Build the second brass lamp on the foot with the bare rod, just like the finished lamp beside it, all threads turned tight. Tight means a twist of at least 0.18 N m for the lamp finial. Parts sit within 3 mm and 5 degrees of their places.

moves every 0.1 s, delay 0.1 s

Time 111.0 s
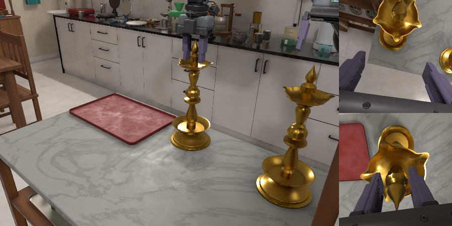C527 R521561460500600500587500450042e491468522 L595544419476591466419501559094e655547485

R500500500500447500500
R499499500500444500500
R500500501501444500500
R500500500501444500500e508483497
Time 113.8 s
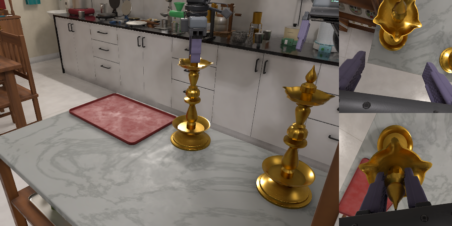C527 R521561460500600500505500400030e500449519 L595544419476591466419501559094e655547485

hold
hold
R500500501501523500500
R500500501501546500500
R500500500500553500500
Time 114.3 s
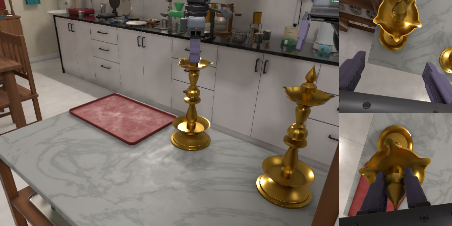C527 R521561460500600500471500404029e498452520 L595544419476591466419501559094e655547485

R500500500500553500500
R500500500500553500500
R499500500500553500500
R499500500499553500500
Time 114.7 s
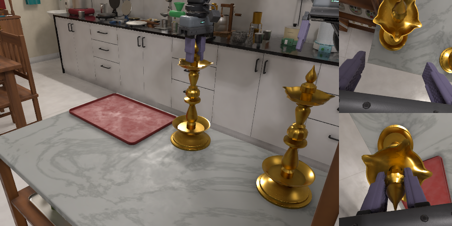C527 R521561460500600500410500456029e494459521 L595544419476591466419501559094e655547485

R499500500499553500500
R499500500500553500500
R499500500500553500500e498506501
R499500500500553500500e498500501
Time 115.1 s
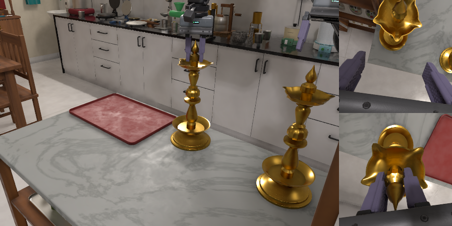C527 R521561460500600500406500535029e492465522 L595544419476591466419501559094e655547485

R499500500500553500500e500498500
R499500500500553500500e500498500
R499500500500553500500e500500500
R499500500500553500500e498500501
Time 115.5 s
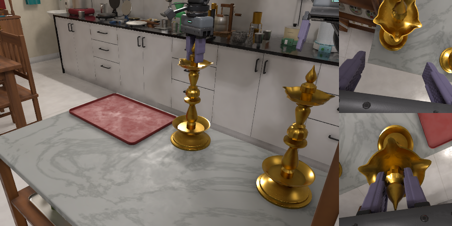C527 R521561460500600500461500592029e492464522 L595544419476591466419501559094e655547486

R498500500500553500500e498500501
R498500500500553500500e501499500
R498500500500553500500e500498500
R498500501500553501500e500501500
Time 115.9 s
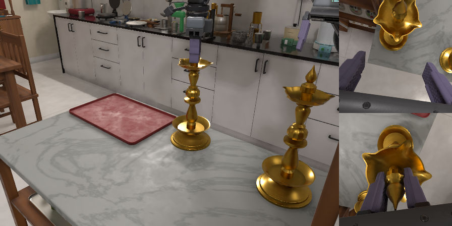C527 R521561460500600500541500591029e492464522 L595544419476591466419501559094e655547486

R498500501500552501500e500499500
R499500501500548500500e498500501
R499500501500543500500e501498500
R499500501500537500500
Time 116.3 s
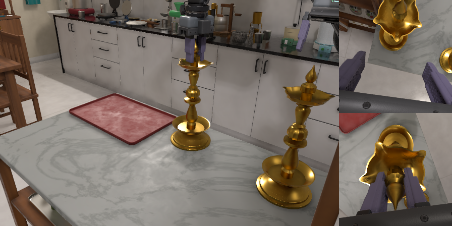C527 R521561460500600500591500541029e492464522 L595544419476591466419501559094e655547485

R499500501500532500500e498502501
R499500501500527500500e501498500
R499500501500522500500e502495499 Le500500500
R499500501500514500500
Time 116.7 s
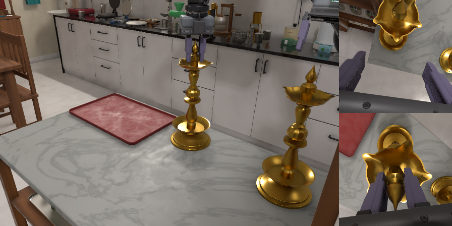C527 R521561460500600500600500506029e492464522 L595544419476591466419501559094e655547485

hold
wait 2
R499500501500502500530
hold
hold
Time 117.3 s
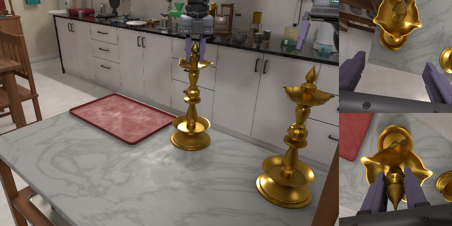C527 R521561460500600500600500499029e492464522 L595544419476591466419501559094e655547485

hold
hold
hold
hold
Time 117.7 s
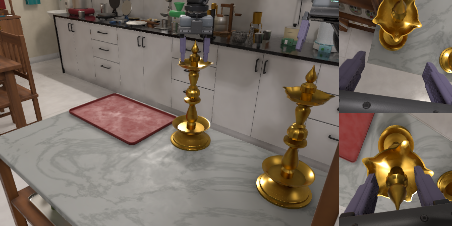C527 R521561461500600500600500497060e491464522 L595544419476591466419501559094e655547485

hold
R500498499
R500488499
R500476500
R500465500e502469503
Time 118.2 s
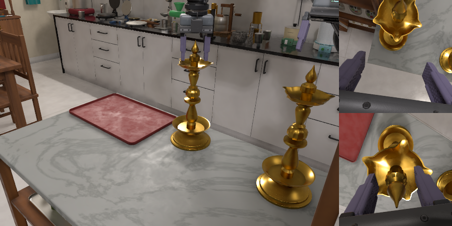C527 R521558460500600500600500497060e491461523 L595544419476591466419501559094e655547485

R500459502e501464506
R498465509495500501500e486473517
R494476517490500502500
R492487522487500502500
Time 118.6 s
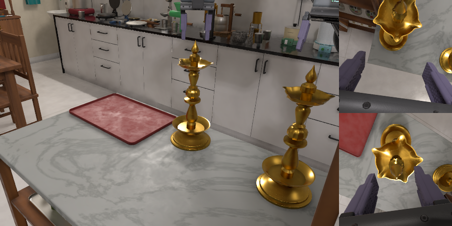C527 R520542463499600494600501497060e485448530 L595544419476591466419501559094e655547485

R492495524485500502500e463502537
R493499526484500502500e465509537
R493500526484500502500e470507537
R492499525484499502500e475505537
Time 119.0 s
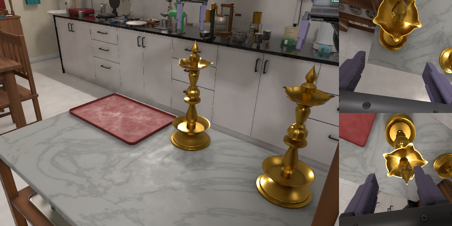C527 R517540474495596471600504497060e471450546 L595544419476591466419500559094e655547485

R492499524486500502500e478506535
R494499519489500501500e484507528
R497499513492500501500e489506520
R499500507496500500500e494502512
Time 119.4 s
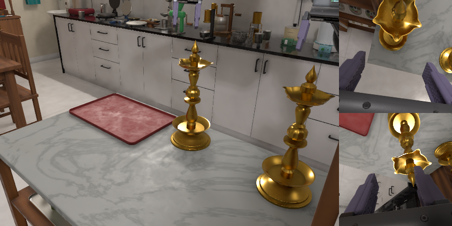C527 R514539483493588453600506496060e463453559 L595544419476591466419500559094e655547485

hold
hold
hold
hold
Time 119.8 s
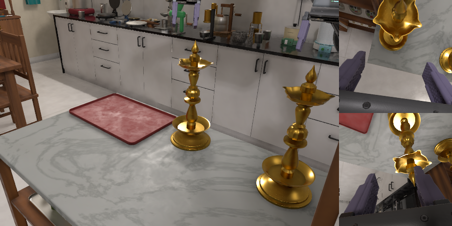C527 R514539485493587451600506496060e463453560 L595544419476591466419500559094e655547485

hold
hold
hold
hold
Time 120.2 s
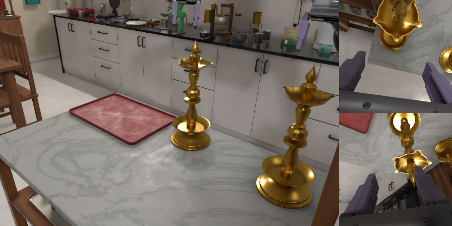C527 R514539485493587451600506496060e463453560 L595544419476591466419501559094e655547485

hold
hold
hold
hold
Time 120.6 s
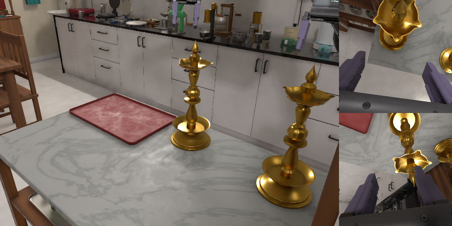C527 R514539485493587451600506496060e463453560 L595544419476591466419501559094e655547485

done
